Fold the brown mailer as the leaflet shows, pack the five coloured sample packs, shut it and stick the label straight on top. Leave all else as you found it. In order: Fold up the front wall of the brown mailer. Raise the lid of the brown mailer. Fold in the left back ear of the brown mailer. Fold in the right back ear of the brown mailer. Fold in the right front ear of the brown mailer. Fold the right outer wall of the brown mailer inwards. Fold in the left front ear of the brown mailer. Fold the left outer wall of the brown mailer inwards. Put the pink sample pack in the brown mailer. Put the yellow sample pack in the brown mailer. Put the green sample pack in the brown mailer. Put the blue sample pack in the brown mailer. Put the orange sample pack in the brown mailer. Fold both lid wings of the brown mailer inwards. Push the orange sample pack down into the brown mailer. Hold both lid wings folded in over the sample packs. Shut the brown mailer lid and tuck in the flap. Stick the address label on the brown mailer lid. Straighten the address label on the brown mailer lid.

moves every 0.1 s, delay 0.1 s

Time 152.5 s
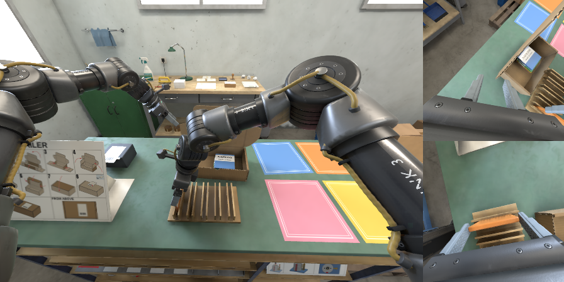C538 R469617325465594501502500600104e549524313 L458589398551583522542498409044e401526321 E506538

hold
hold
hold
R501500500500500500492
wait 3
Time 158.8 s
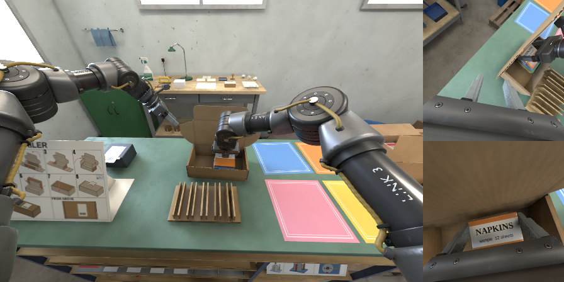C538 R519628385505585553599500490099e560539319 L458589398551583522542498409044e401526321 E506538

hold
hold
hold
hold
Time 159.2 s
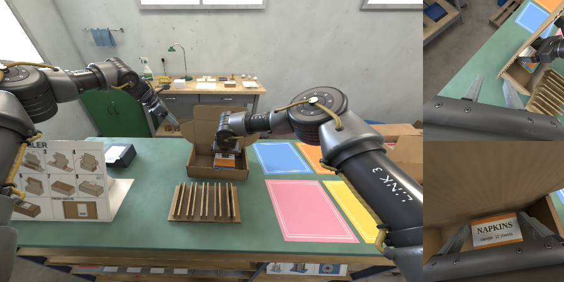C538 R519628385505585553599500490110e560539319 L458589398551583522542498409044e401526321 E506538

R501495498501500500500
R501477493502499500500
R505459488502498500500
R516452485501491500500
R529456484500483500460
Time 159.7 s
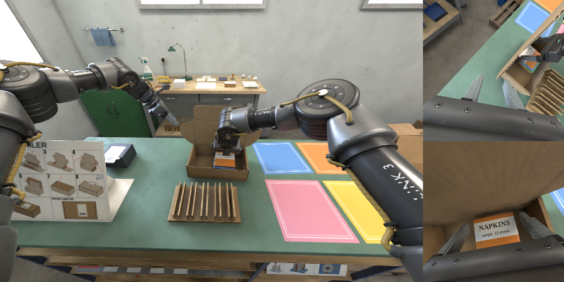C538 R519621383505584555600500491110e563533317 L458589398552583522542498409044e401526321 E506538

R541462485500477500460
R546467486500475501460e577473476
R548469487500474501460e577479471
R547468486500473501460e574484466
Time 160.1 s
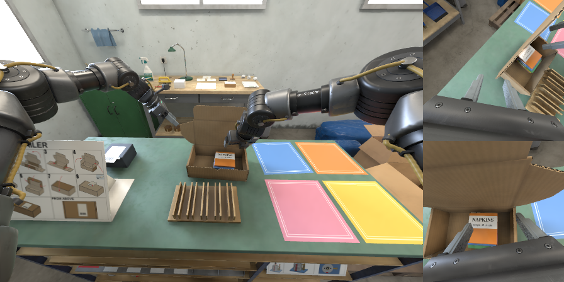C538 R532606377491583555599500516087e586520311 L458589398551583522542498409044e401526321 E506538

R546469487500472501472e568490464
R546471493500472501500
R543476508500471501500
R538483525500470501500
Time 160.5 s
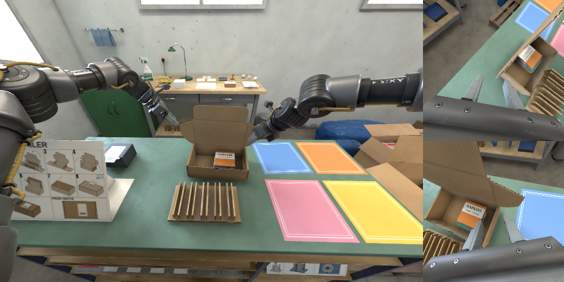C538 R550594373472583548587501550045e612515299 L458589398552583522542498409044e401526321 E506538

R530490541500471501500
R522496545500475501500e481521523
R511499531500484501500
R504500513
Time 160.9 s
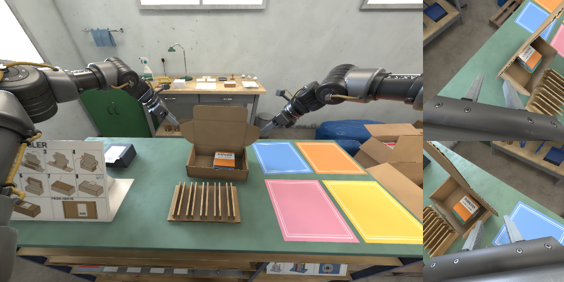C538 R562589385455583534563501578045e613520300 L458589398551583522542498409044e401526321 E506538

hold
hold
hold
hold
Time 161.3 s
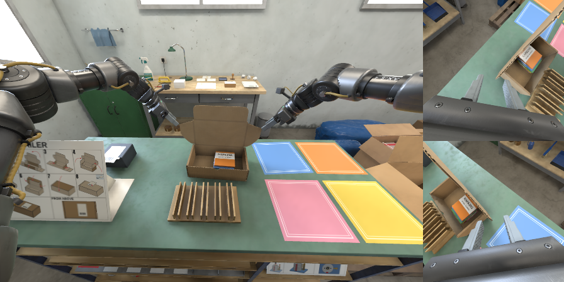C538 R563589389453582532558502582045e611522303 L458589398551583522542498409044e401526321 E506538

hold
R499500501
R499500500
hold
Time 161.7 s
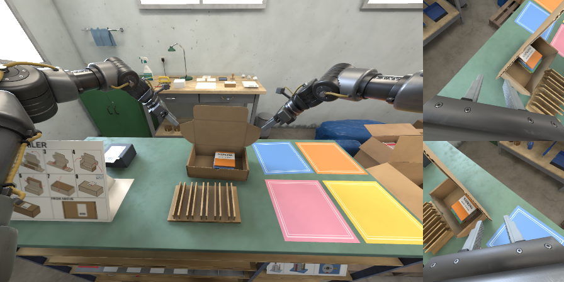C538 R563589389453582532558502582045e611522302 L458589398551583522542498409044e401526321 E506538

hold
R499502500 L501502500
R492511500 L508511498
R485522501 L516522497
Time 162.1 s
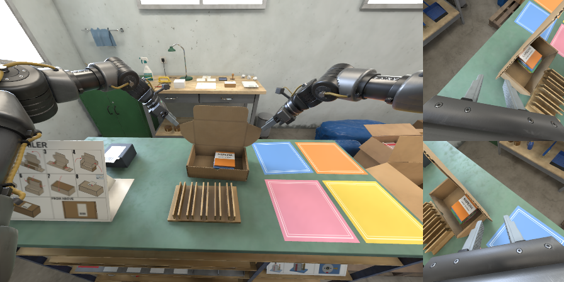C538 R563589389453582532558502582045e611522303 L458589398551583522542498409044e401526321 E506538

R479530501 L521530496
R479530501500500500460 L520530497500499500460
R484520495500500500460 L514520492500500500460
R491508488500500500460 L506508487500500500460
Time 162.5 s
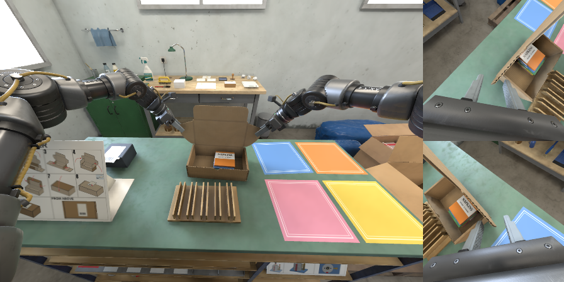C538 R556599389453582531558502582045e609528306 L465598397551583522542498409040e402532323 E506538

R494499483500500500460 L503499483
R493497483500501500471 L504497482500498499500
R492499487500508500500 L505498486500492499500
R494501491500516499500 L505499490500485500500
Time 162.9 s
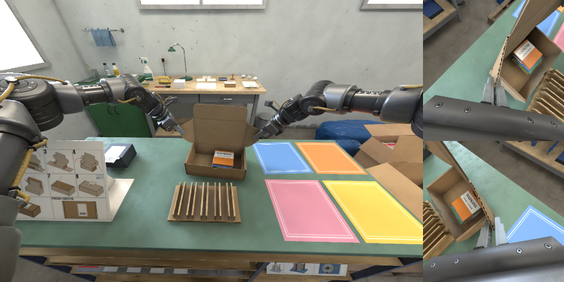C538 R553600385453582532558502581003e611527305 L467601392551583522542498409002e399532322 E506538

R492500492500520499500 L507499491500480500500
R492499492500521500500 L508498491500479500500
R491500493500521500500 L508498492500479500500
R491500494500521500500 L508499493500479500500
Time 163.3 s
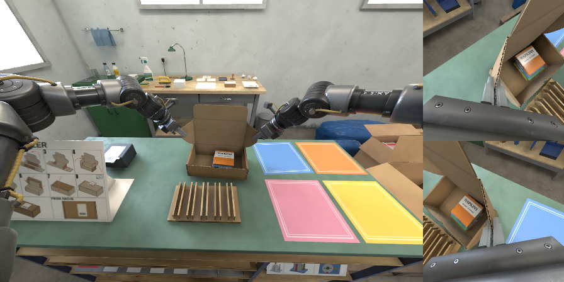C538 R551600381462583542576501565002e613526303 L469601388544583534562499422002e395532320 E506538

R491500496499521499500 L508500494500479500500
R490500496499521499500 L509500494500479500500
R490500496500521499500e476490508 L509499494500479500500e518490505
R490500496500521499500e473489509 L510499495500479500500
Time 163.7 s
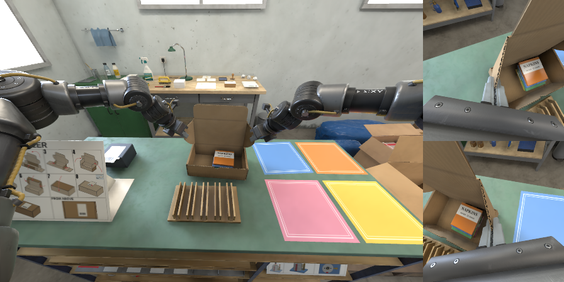C538 R548600379476583550591501542002e609524304 L471601386533583544581499442002e399530321 E506538

R491500497500521499500 L510499495500479500500
R490500498500521499500 L510499496500479500500
R490500499500521499500 L510500497500479500500
R490500500500521499500 L510499498500479500500
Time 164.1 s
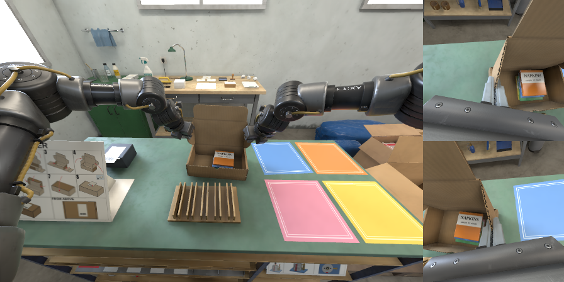C538 R544601378491583555599501515002e598521308 L475601384518583552594500467002e408527324 E506538

R490500500500522499500 L510499498500479500500
R491500500500520499500 L509499499500480500500
R494500500500514499500 L507499500500486500500
L503499500
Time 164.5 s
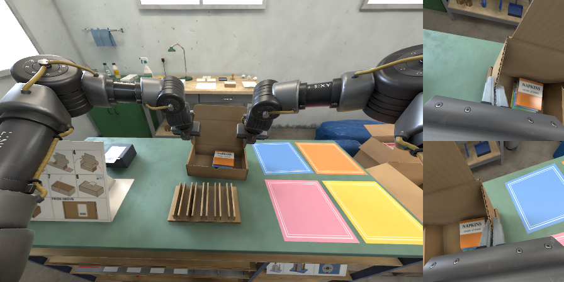C538 R541601378507583555599500487002e584520311 L478601383503583555600500494002e421525327 E506538

hold
R500500500
hold
R500501499502500499500 L500500498502499499500
R500505494508500499500 L500504494508499499500
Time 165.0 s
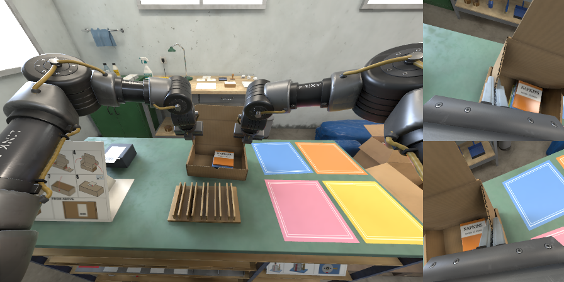C538 R540601378510583555598500482002e582520312 L479601383500584555600500499002e424525327 E506538

R500508490513500498500 L499508490514499498500
R499510487517501498500e494503502 L499510487517500498500
R499511487516501498500 L498510487517500498500
R499512488517501498500 L499511488517500498500e512505503
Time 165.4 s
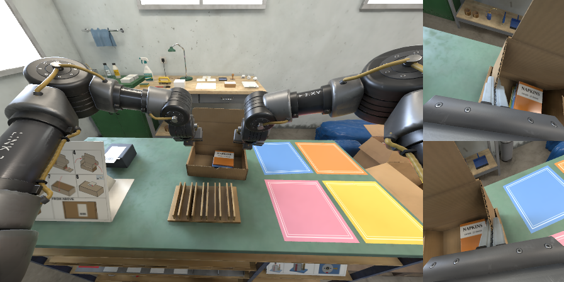C538 R540603375511574566598501482002e582521313 L479603380501574567600499500002e423527328 E506538

R500513489517500497500 L499512489517500498500e522502503
R500514490517501497500 L500512490517500499500e535500503
R500513492515500498500e463512507 L500511492514500499500e538501503
L500507495508500499500e528500501
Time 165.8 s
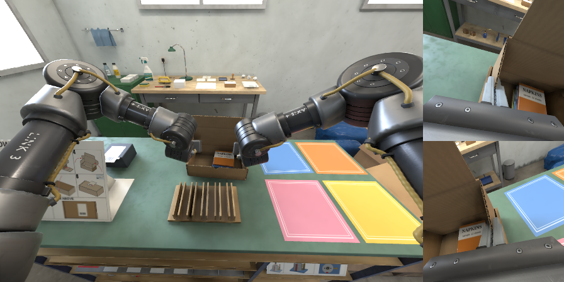C538 R539606371512556582598503483002e574524315 L478607376503557582600496499002e430528329 E506538

R500505498503500499500
hold
hold
R500502500
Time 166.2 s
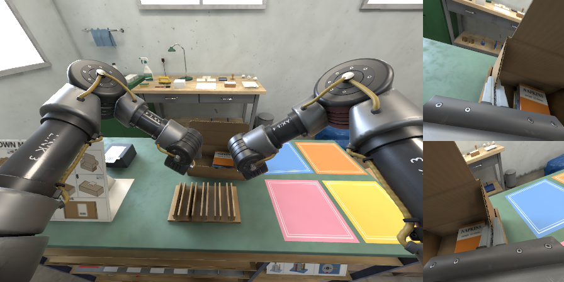C538 R539608370513549586599504483002e568526316 L478609375503550587600496498002e438528330 E506538

L500501500499500500534
hold
hold
hold
hold
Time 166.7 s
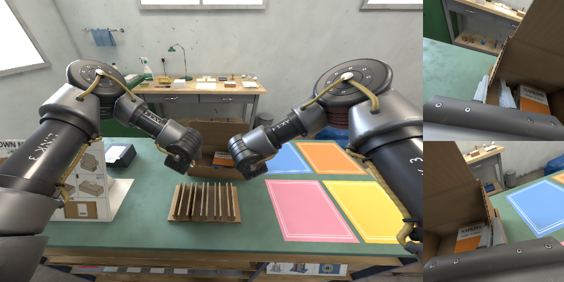C538 R539608370513549586599504483002e567526316 L478609375503550586600496498029e437528330 E506538

hold
L500496495500500499526e508493497
L500486479e530471488
L500475466499502501500e535454480
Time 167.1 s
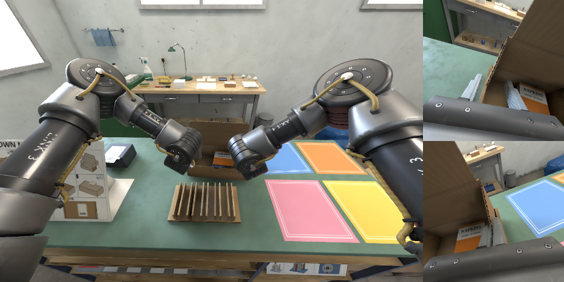C538 R539608370513549586599504483002e567526316 L478608374504550586600495498058e438528329 E506538

L499465466497510506500e497453480
L499460473494518509500
L498457482492524511500
L498456486491526512500
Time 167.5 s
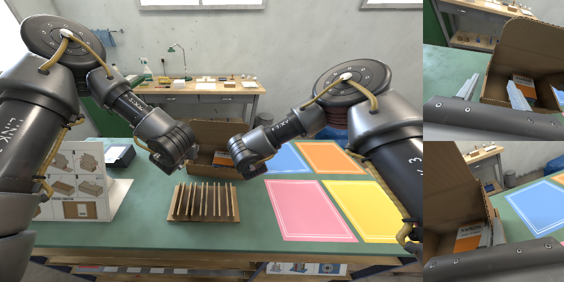C538 R539609370513549586599503483002e566526316 L478596362512555583599502484062e437512323 E506538

L500454487491528512500
L504453487491529512500
L507455489491529512500
L510460495491529512500e468491477
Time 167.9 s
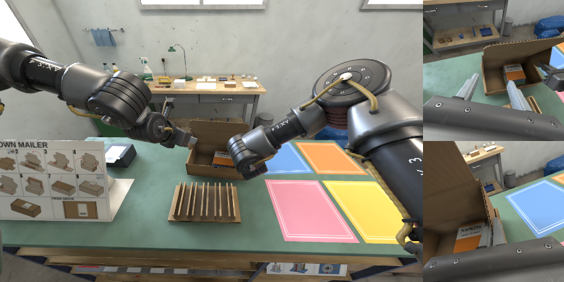C538 R539609370513549586599503483002e567526316 L479579357529567568585514450062e406506313 E506538

L517468504491529512500
L525477513491528512500
L532485521491528512500
L536491526491528512500
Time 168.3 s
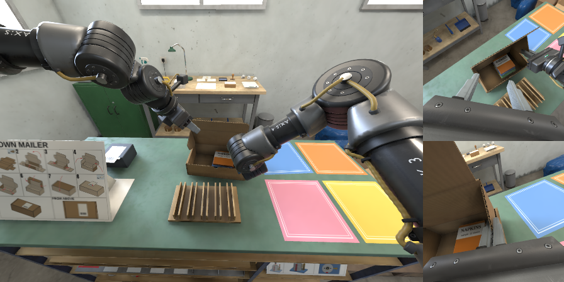C538 R539609370513549586598503483002e567526316 L485568359538580546559518421062e400503308 E506538

L538493529491528512500
L537494529491527513500
L537494529492526512500
L536494529492525512500
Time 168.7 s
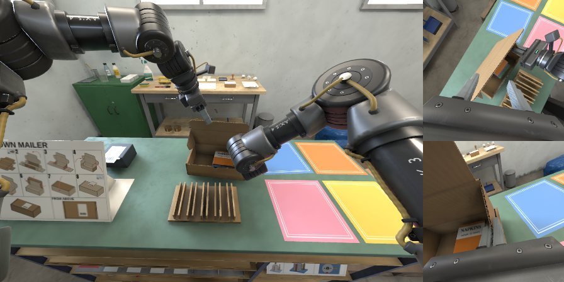C538 R539609370513549586598503483002e567526316 L499565370537591522523513404062e420502314 E506538

L532498529493522510500
L527500530494519508500
L519500522497513505500
hold
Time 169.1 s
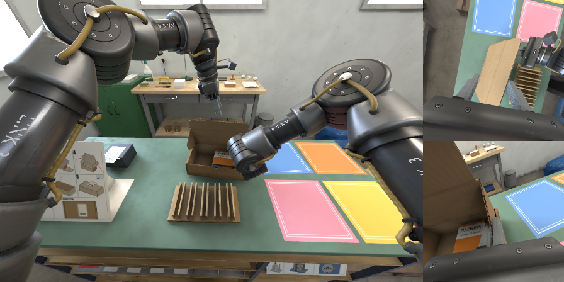C538 R539609370513549586599503483002e567526316 L510565380528596503494505400062e456505316 E506538

hold
hold
L499500501
L501504502501501500500
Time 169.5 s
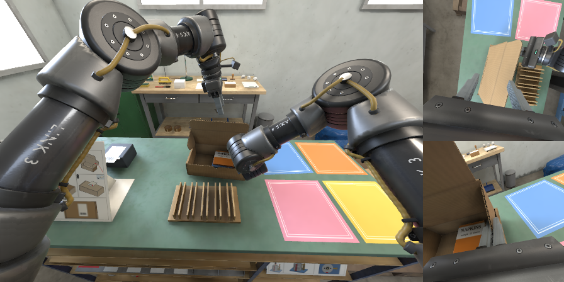C538 R540609370514549586598503483002e567526316 L512564382528596502491505401062e465508316 E506538

L502517506502502500500
L501529506502503500496
L499529495
L497522483
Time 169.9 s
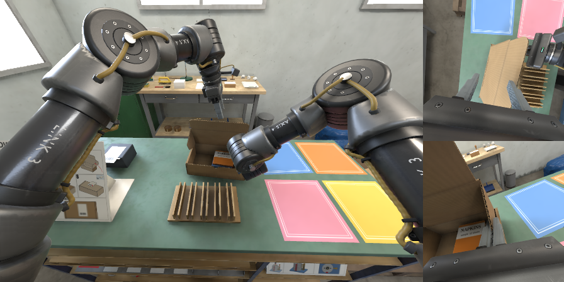C538 R539609370513549586599503483002e567526316 L512571383528596503488507401062e463510318 E506538

L496519475
L497522476
L498528482
L498532488499501500495
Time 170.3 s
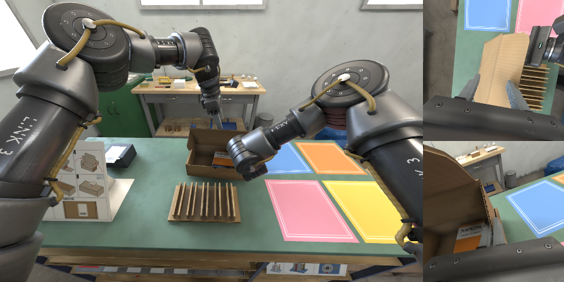C538 R539609370513548587599503484002e567526316 L511579375528596504489508401058e452509320 E506538

L499533495
L499531501
L500528506500500501500
L500524509501500501495
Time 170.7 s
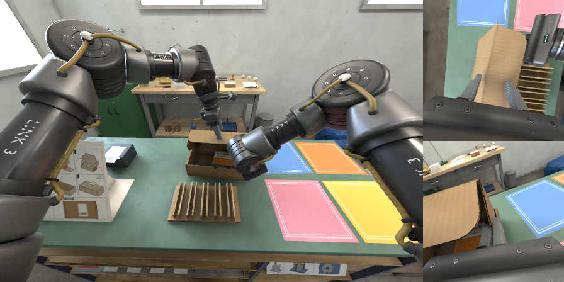C538 R539609370513549586599503483002e567526316 L511589373528596503488507401053e447513323 E506538

L501521510
L501518511500500500493
L501515511
L501516510500500501492
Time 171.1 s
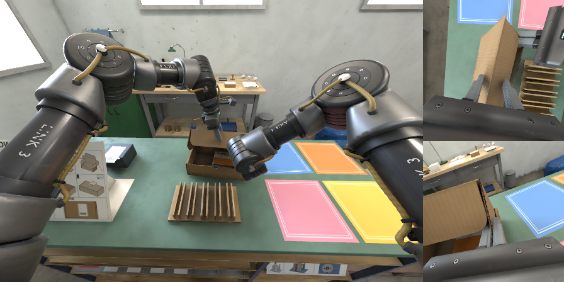C538 R539609370513549586599503483002e567526316 L511595376528596503488507401042e449517325 E506538

L501513510
L501511507
L500508505
hold
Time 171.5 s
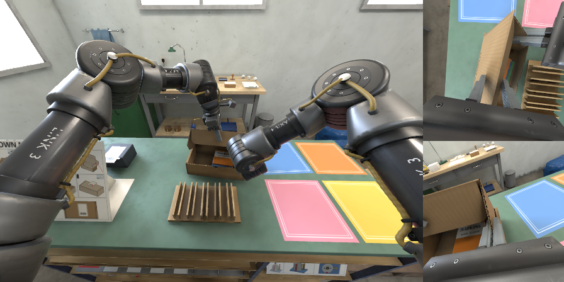C538 R539609370514549586598503483002e567526316 L512597379528596504487508401034e451520326 E506538

hold
L500504502
R500501501499500501514
hold
R500501501
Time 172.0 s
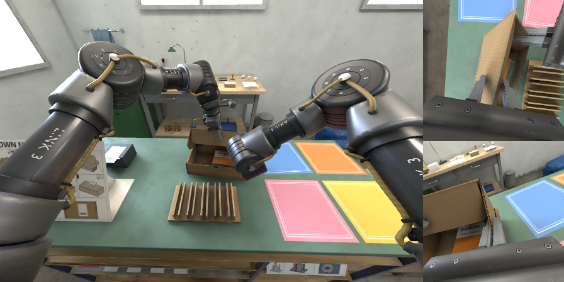C538 R539609370514549586598503483006e567526316 L511598379528596504487508401034e452520326 E506538

hold
hold
R499498492e488490496
R498495480500500500484e471479491
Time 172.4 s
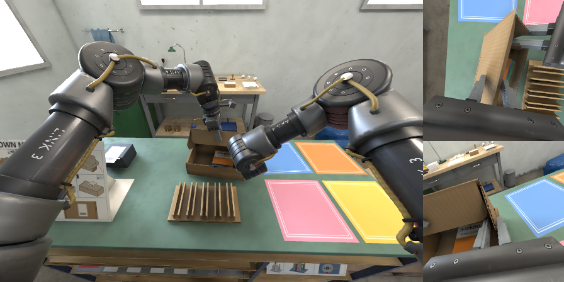C538 R539609370513550586598503483016e567526316 L511598379527596504487508401034e452520326 E506538

R496495465500492500500e474476489
R493499454500482500500e490486493
R493505457499477500500e517498500
R492510467498476500500e547510505 L502501502500499500500
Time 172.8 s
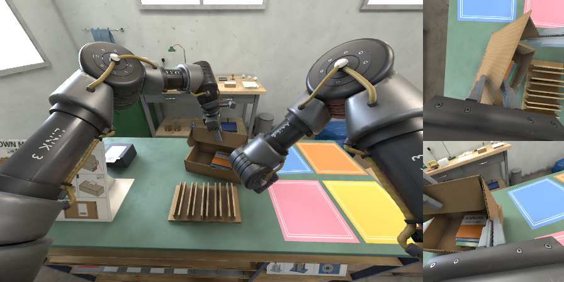C538 R538607357502549587600502496004e561519313 L512598379528596503487507401035e452521326 E506538

R492514478497478500500e587527506
R491516483496480500500e614549501
R493510491498483500500
R496505495499488500500
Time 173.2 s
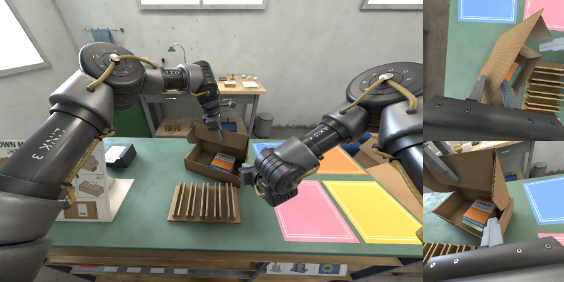C538 R535612349480552583597502522000e583527314 L512598379528596504488507401034e452521326 E506538

R498501497500493500500 L499502500
hold
hold
hold
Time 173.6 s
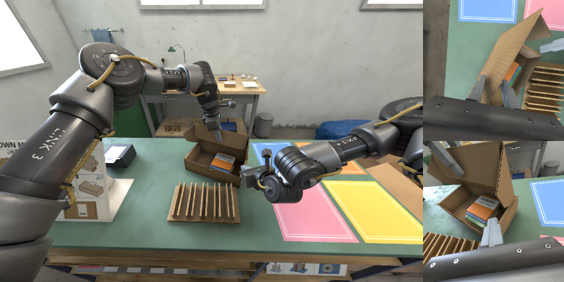C538 R534613348474553581595502530000e605540311 L512598379528596504488508401035e451521326 E506538

hold
L500500500500500500500
hold
hold
